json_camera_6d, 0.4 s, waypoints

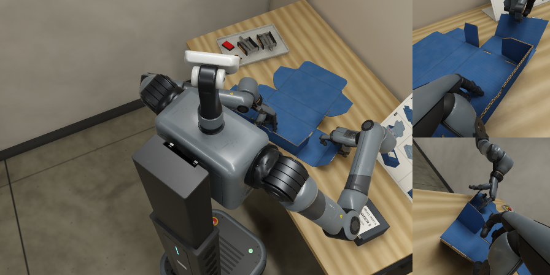R 484 41 1555, -10 43 90, -77 -61 20, 27, tips 18 17 107, 27 78 109, 6 44 75, -13 40 67. L 233 -30 1656, -10 84 54, -88 18 -45, 76, tips 17 22 117, 28 -97 126, 6 -44 75, -13 -40 66. Base. Camera 2219, -5 -54 -84
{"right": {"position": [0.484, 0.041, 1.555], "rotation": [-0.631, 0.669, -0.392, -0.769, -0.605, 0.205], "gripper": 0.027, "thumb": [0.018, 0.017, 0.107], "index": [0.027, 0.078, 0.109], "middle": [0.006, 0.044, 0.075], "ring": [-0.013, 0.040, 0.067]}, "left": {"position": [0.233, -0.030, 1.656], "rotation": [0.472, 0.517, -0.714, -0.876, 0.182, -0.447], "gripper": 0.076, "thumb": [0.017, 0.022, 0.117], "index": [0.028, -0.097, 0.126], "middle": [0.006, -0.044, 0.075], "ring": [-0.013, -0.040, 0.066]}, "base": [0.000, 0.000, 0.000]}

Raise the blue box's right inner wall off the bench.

{"right": {"position": [0.494, 0.050, 1.559], "rotation": [-0.628, 0.669, -0.398, -0.770, -0.607, 0.194], "gripper": 0.029, "thumb": [0.017, 0.016, 0.107], "index": [0.026, 0.078, 0.109], "middle": [0.006, 0.044, 0.075], "ring": [-0.013, 0.040, 0.067]}, "left": {"position": [0.230, -0.021, 1.669], "rotation": [0.479, 0.514, -0.712, -0.869, 0.161, -0.468], "gripper": 0.061, "thumb": [0.016, 0.017, 0.119], "index": [0.028, -0.099, 0.125], "middle": [0.006, -0.044, 0.075], "ring": [-0.013, -0.040, 0.066]}, "base": [0.000, 0.000, 0.000]}
